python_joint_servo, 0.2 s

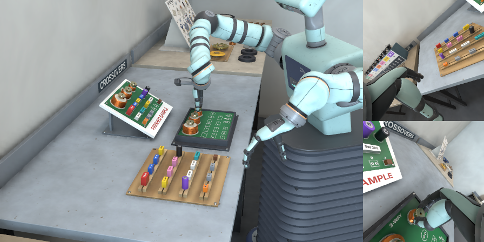R joints 119 37 -98 93 -119 137 -45, 470 -99 905, 0 0 -100, -37 -93 0, 17, tips 12 23 104, 18 53 106, 4 53 106. L joints 75 121 -62 111 118 -56 30, 475 471 994, 0 0 -100, -100 1 0, 81, tips 13 10 103, 18 -89 104, 3 -90 105. Torso joints 158. Base. Camera 932 1358 1538, -24 -88 -41, -97 26 1
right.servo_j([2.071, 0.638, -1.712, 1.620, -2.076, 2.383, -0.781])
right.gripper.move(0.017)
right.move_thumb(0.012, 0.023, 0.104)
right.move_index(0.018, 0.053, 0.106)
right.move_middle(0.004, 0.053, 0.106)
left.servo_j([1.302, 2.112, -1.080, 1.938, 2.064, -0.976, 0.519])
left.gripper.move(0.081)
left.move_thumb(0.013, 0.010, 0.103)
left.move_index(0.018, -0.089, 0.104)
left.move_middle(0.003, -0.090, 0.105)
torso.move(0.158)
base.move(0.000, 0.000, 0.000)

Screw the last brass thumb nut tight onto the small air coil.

right.servo_j([1.963, 0.658, -1.600, 1.481, -1.989, 2.474, -0.483])
right.gripper.move(0.003)
right.move_thumb(0.017, 0.043, 0.098)
right.move_index(0.017, 0.039, 0.101)
right.move_middle(0.004, 0.045, 0.102)
left.servo_j([1.304, 2.116, -1.078, 1.937, 2.071, -0.980, 0.515])
torso.move(0.156)
